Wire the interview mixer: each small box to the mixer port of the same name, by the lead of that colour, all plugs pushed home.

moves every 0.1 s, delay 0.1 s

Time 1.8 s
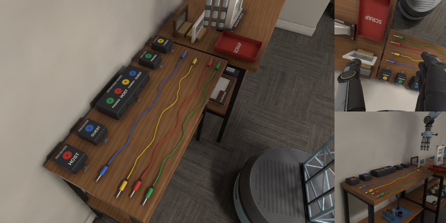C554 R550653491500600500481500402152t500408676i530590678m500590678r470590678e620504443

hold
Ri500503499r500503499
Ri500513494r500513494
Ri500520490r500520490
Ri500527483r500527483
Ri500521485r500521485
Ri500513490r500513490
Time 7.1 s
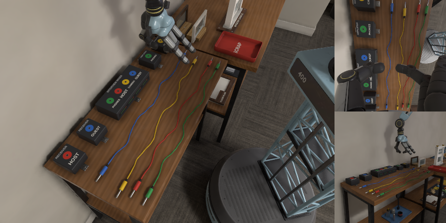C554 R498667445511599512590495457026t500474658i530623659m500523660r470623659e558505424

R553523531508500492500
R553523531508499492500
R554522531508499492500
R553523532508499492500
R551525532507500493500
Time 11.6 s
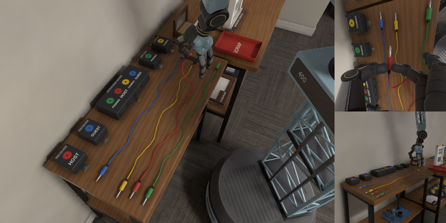C554 R517683448469593522576538447006t500483658i530594676m500512661r470594676e531513386

R459497469483503518500e511496523
R459497470479503514500e518494537
R458497469476503512500e519497544
R457498469475503512500
R456498468474503513500
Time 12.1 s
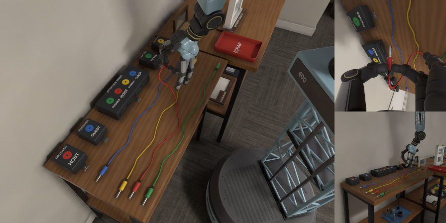C554 R495681431447585494562534429006t500483658i530594676m500512661r470594676e537511401

R455499468475503513500
R450501471475503512500
R445503475475503512500
R440508486477503512500
R439512498479503511500
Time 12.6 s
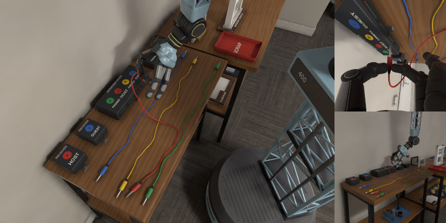C554 R469681416431564466552511416006t500483658i530594676m500512661r470594676e534524416

R445515508483502509500
R454515515487502507500
R466512516493501505500
R476509512
R487505507t500524483m500463469
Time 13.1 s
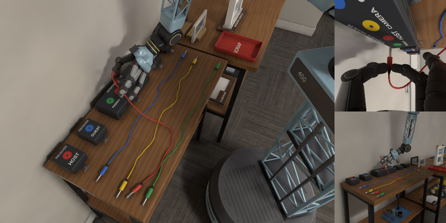C554 R447686421425549456550500414006t500483658i530594676m500512661r470594676e529543426

Rt500522486i500498501m500466474r500498501
Rt500519488i500493503m500470478r500493503
Rt500516490i500492503m500474482r500492503
Rt500513493i500496502m500478487r500496502
Ri500502499r500502499
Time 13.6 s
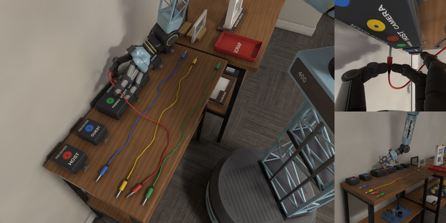C554 R446687421424549456550500413006t500483659i530587679m500512662r470587679e529544426

Ri500505498r500505498
hold
hold
Rt500514492i500503499m500478486r500503499
hold
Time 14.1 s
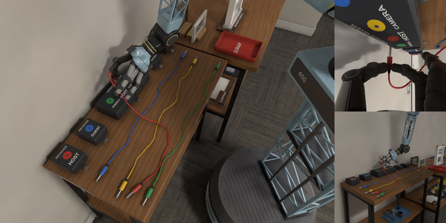C554 R446687421424549456550500413005t500483659i530592677m500512662r470593677e529544426

R500500500
hold
hold
R504504499499500503500
R507509497498500507500e504517516
R507511498t500515491m500476484
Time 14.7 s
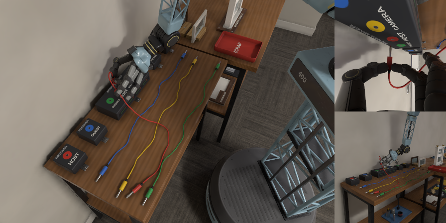C554 R447688421422545456550501413005t500483659i530594677m500512662r470594677e529547429

R503509498499500503500
R500505498
R500505499t500514491m500478485
R500504501
R500504501
